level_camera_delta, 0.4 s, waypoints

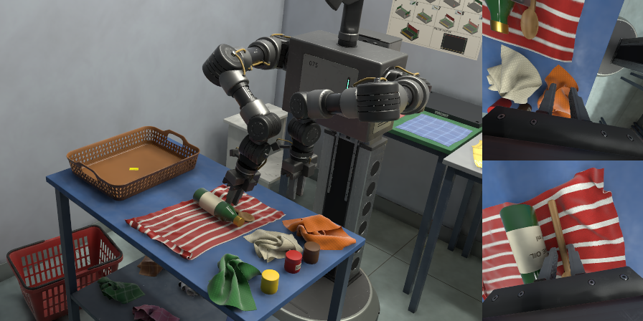R 32 920 1463, -27 96 6, 72 16 67, 21. L 222 839 1406, 0 100 0, 71 0 70, 26. Base. Camera 947, 3 47 88, 100 -7 0

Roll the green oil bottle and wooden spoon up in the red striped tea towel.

R511474502 L500500500 B500500500
